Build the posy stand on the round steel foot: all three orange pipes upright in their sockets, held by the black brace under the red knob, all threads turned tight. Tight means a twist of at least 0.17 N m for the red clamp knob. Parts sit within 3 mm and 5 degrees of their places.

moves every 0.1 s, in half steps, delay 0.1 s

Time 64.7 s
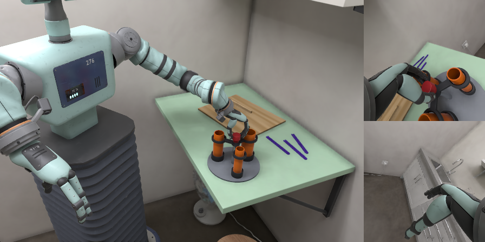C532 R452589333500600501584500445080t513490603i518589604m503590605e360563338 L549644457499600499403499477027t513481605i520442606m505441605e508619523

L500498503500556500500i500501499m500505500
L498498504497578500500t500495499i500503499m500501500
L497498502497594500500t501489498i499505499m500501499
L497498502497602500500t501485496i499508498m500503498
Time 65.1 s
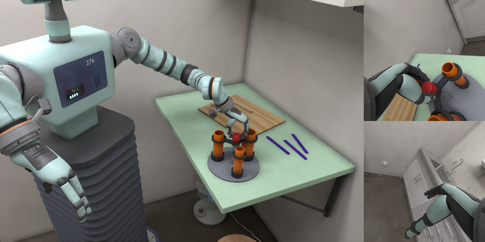C532 R452589333500600501584500445080t513490603i518589604m503590605e360563338 L550644457499600499403499525026t513481605i520443605m505443606e507613536

L498498504497602500500m500505498
L500498503497602500500t501488497
L501496502497602500500i499509498e505484506
L501496502497600500500
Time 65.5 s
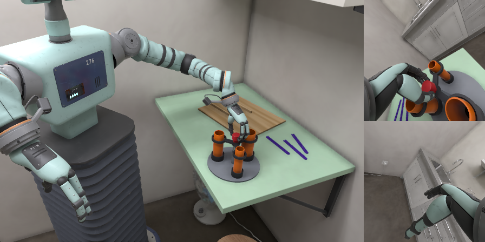C532 R452589333500600501584500445080t513490603i518589604m503590605e360563338 L549644457499600500449499586024t513479604i520443606m506442605e507607543

L500496503497600500500
L500496503497602500500e526502445
L500496500497602500500
L498496501497604500500
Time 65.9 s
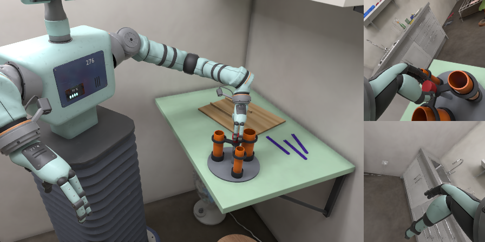C532 R452589333500600501584500445080t513490603i518589604m503590605e360563338 L550645457499600499523501597024t514479604i521443606m506442605e512607533

L498496501500604500500
L498496501500602500500
L498496501499602498500
L498496501499602498500
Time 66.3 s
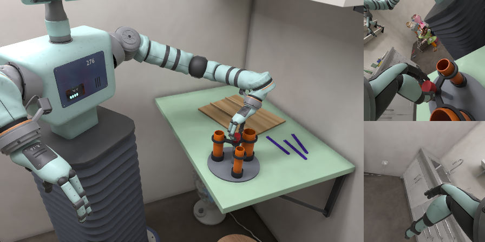C532 R452589333500600501584500445080t513490603i518589604m503590605e360563338 L550645457498600498584502554024t513479604i521443606m506442605e519601514

L498496501500596497500
L500496500500560497500
hold
L500496503500504500500
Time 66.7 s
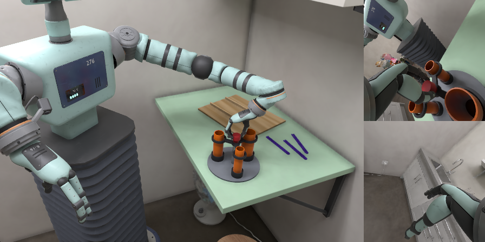C532 R452589333500600501584500445080t513490603i518589604m503590605e360563338 L550644457499600498600501501024t514479604i521443606m506442605e520596503

hold
hold
L498496501t500491498i499507498m500504498
L498496501500496500500t500497500i499502500m500502500
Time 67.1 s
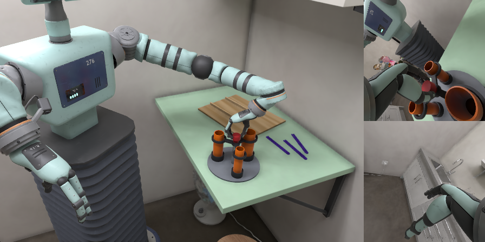C532 R452589333500600501584500445080t513490603i518589604m503590605e360563338 L550644457499600498600501501024t514479604i521443606m506442605e520596502

L498496501500492500500t500501500i500499500m500499500
L498496501500486500500t500501500i500499500m500499500
L498498501500466500500t500502500i500498500m500498500
L498498501501444502500t500502500i500498500m500498500
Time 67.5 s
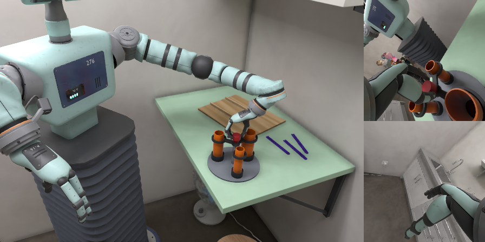C532 R452589333500600501584500445080t513490603i518589604m503590605e360563338 L550644457499600499599501515028t514481605i521441606m506440605e520598506

L498498504501420502500t500504500i500494500m500496500
L498498504501404502500i499496499m500497500
L498496504500400500500
L498496504500398500500t499501500
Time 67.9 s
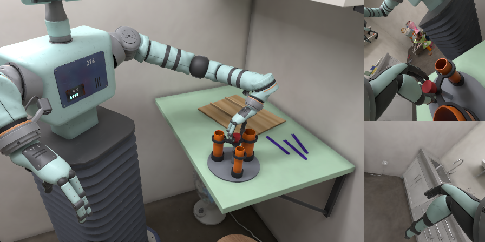C532 R452589333500600501584500445080t513490603i518589604m503590605e360563338 L550644457499600500567501574035t513484605i520436605m506437606e516604523

L498498501498396501500
L498498501498398501500
L498498501501398502500i500501500
L497498500501398502500
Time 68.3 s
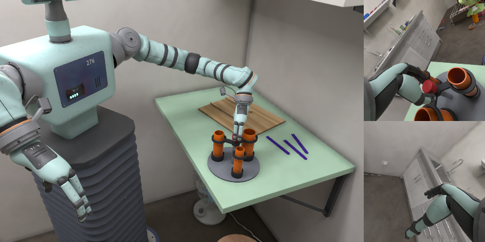C532 R452589333500600501584500445080t513490603i518589604m503590605e360563338 L550644457499600500495500600036t513485605i520436605m506437606e510605540

L496498501498398501500
L497498502498398501500
L498498501500398500500e498518487
L500498500502398499500
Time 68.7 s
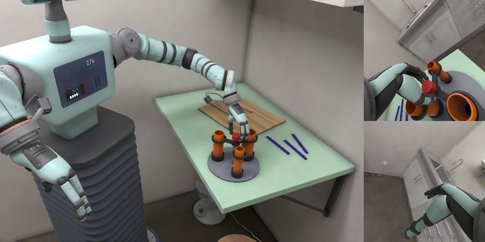C532 R452589333500600501584500445080t513490603i518589604m503590605e360563338 L549645457498600499433499575035t513485605i520437605m506437606e508603544

L500496500500398500500
L500496500501396502500
L498498501503396500500
L498498501504404499500
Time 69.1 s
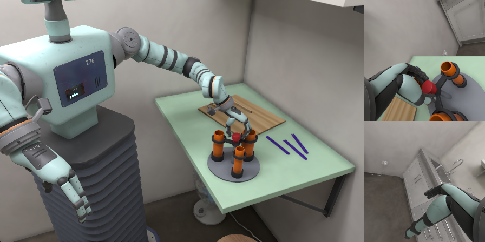C532 R452589333500600501584500445080t513490603i518589604m503590605e360563338 L549645457498600498400498496035t513485605i520437605m506437606e511611530

L500496500504442499500
L498496501503482500500
hold
hold
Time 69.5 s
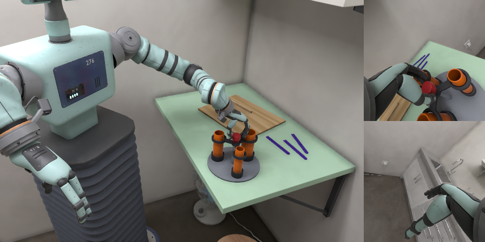C532 R452589333500600501584500445080t513490603i518589604m503590605e360563338 L550644457499600499405499470035t513485605i520437605m506437606e512613523

hold
hold
Lt500495500i500505500m500506500
L498498501500502500500
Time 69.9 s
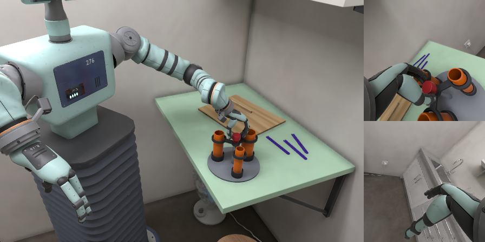C532 R452589333500600501584500445080t513490603i518589604m503590605e360563338 L550644457499600499404499470034t513484605i520438605m506438606e512613523

L498498501500506500500t500495500m500506500
L497496502500514500500t500495500i500505500m500506500
L498496504499536498500t500501500m500501499
L500498503497556500500t500498500i500501500m500503499
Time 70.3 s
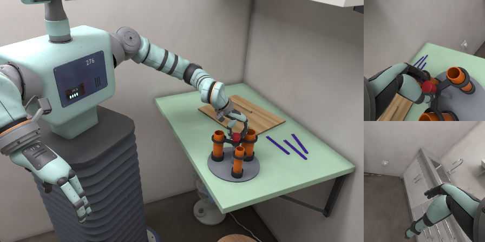C532 R452589333500600501584500445080t513490603i518589604m503590605e360563338 L550644457499600499401499484026t513481605i520443606m506442606e511612527

L497498502498578501500t500493498i499502499m499504498
L497498502499594498500t501487497i499504499m499506498
L498498501499600498500t501487497i499505499m499507498
L500498503497602500500t500488497i499506498m500508497
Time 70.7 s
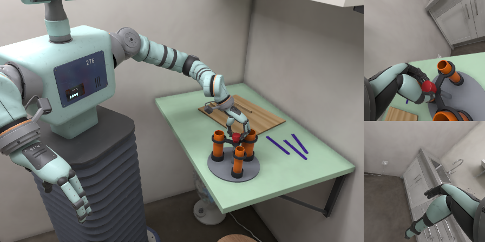C532 R452589333500600501584500445080t513490603i518589604m503590605e360563338 L549645457499600500408499540025t513479604i520442605m505442605e509608537

L500498503497602500500
L498498501497602500500
L500496503497600500500m500508498
L500496503497600500500e513508470
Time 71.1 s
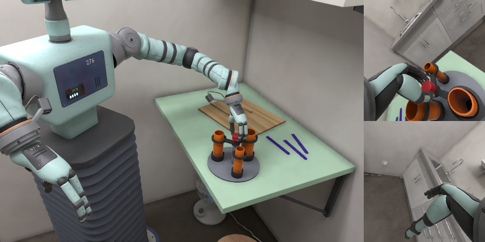C532 R452589333500600501584500445080t513490603i518589604m503590605e360563338 L549645457499600500471500596024t513479604i520442605m505442605e509602544

L498496501497600500500
L498496501497602500500
L500496500497602500500
L498498501497600500500
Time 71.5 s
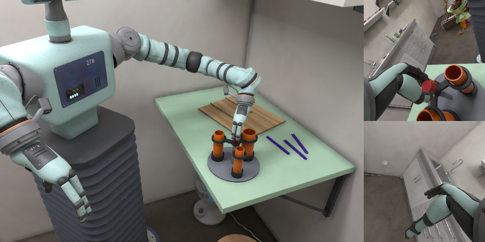C532 R452589333500600500584500445080t513490603i518589604m503590605e360563338 L549645457499600499546502589024t513479604i520442605m505442606e515603530

L498496501499600498500
L497496500500600497500
L497498500500600497500
L498496501500594497500
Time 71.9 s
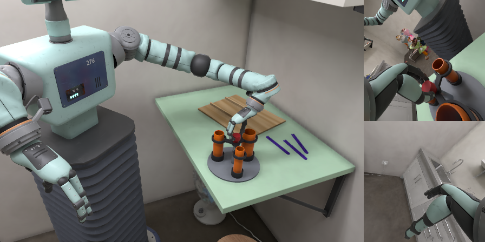C532 R452589333500600500584500445080t513490603i518589604m503590605e360563338 L549645457499600498595502532024t513479604i520443605m505443606e520598511

L498496501502558499500
L498496501502520499500
Lt498488497i500506499
hold
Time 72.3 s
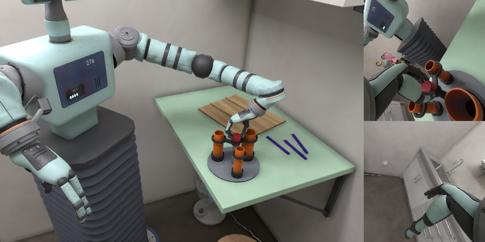C532 R452589333500600501584500445080t513490603i518589604m503590605e360563338 L549645457499600498600501506024t513479604i520443605m505443606e520596504

Lt499491498i500504499m500505498
Lt500497500i499501500m500502500
L498496501500496500500t501501500i499499500m500499500
L498496501500492500500t501501500i499499500
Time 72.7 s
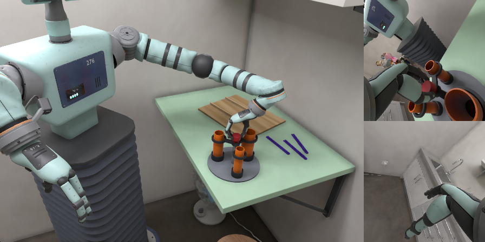C532 R452589333500600501584500445080t513490603i518589604m503590605e360563338 L550645457499600499600501507026t513480605i520442605m505442606e520596504

L498498501500486500500t501502500i500498500m500498500
L498498501500466500500t500502500i500497500m500498500
L497498502501444502500t500503500i500496500m500497500
L498498504501422502500i500498500m500496500
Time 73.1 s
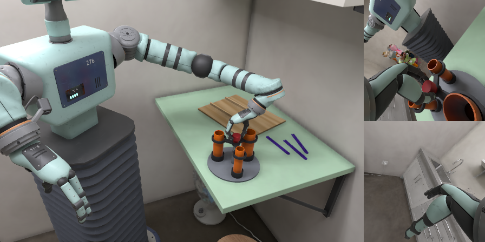C532 R452589333500600501584500445080t513490603i518589604m503590605e360563338 L549645457499600499596501527030t513482604i520439605m505440606e520597507

L498498504501406502500m500497499
L498496504500400500500
L500496503500400500500
L500498503498400501500t499500500i500499500
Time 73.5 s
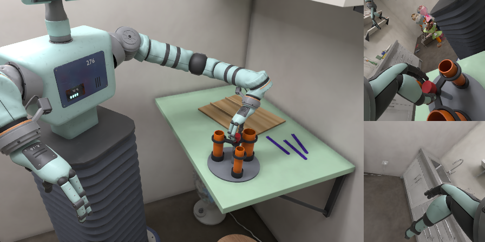C532 R452589333500600501584500445080t513490603i518589604m503590605e360563338 L550645457499600500548500588035t513484604i520438605m505436605e515602530

L498498501498400501500
L498498501500400500500e473498560
L498498501500400500500
L496496501498400501500
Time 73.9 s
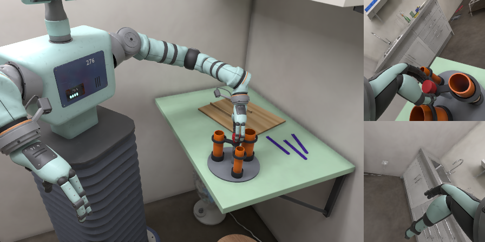C532 R452589333500600501584500445080t513490603i518589604m503590605e360563338 L550645457499600500474500596035t512484604i520437605m505436605e510601543

L496498501498400501500e493506508
L498498501500400500500
L500496500501400502500
L500496500501398502500
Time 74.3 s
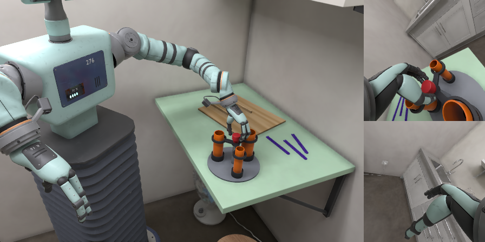C532 R452589333500600501584500445080t513490603i518589604m503590605e360563338 L549645457498600499414499552035t512484604i520437605m505436605e509604542

L500498500503398500500
L500498500503400500500
L498496501504406499500
L498496501504442499500
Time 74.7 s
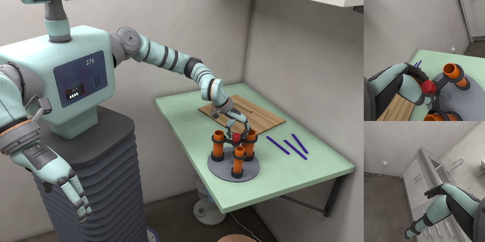C532 R452589333500600501584500445080t513490603i518589604m503590605e360563338 L549645457498600498402498479035t512484604i520437605m505436605e512610526

hold
hold
hold
L500496503500500500500
